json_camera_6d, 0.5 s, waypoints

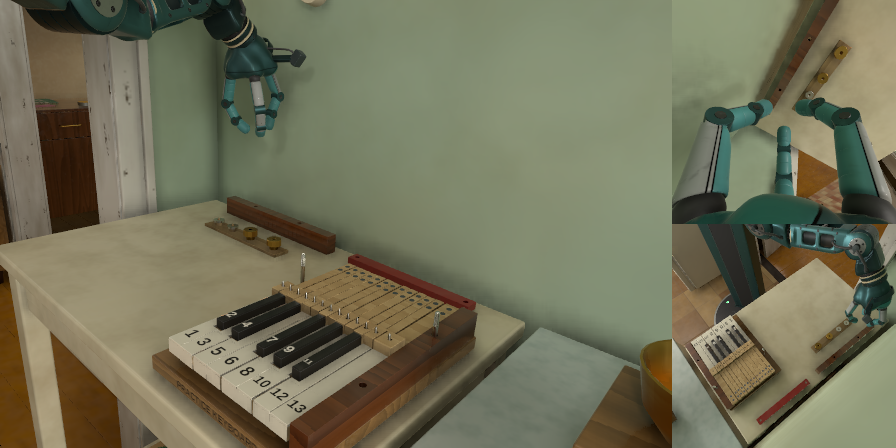R -147 -185 956, 6 89 45, -68 36 -64, 33, tips 0 -25 153, 21 12 152, -21 12 152. Base. Camera 358, 6 -94 -33
{"arm": {"position": [-0.147, -0.185, 0.956], "rotation": [0.732, 0.269, -0.626, -0.679, 0.364, -0.637], "gripper": 0.033, "thumb": [0.000, -0.025, 0.153], "index": [0.021, 0.012, 0.152], "middle": [-0.021, 0.012, 0.152]}, "base": [0.000, 0.000, 0.000]}

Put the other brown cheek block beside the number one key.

{"arm": {"position": [-0.154, -0.071, 0.997], "rotation": [0.732, 0.269, -0.626, -0.679, 0.365, -0.637], "gripper": 0.033, "thumb": [0.000, -0.025, 0.153], "index": [0.022, 0.012, 0.152], "middle": [-0.021, 0.013, 0.152]}, "base": [0.000, 0.000, 0.000]}
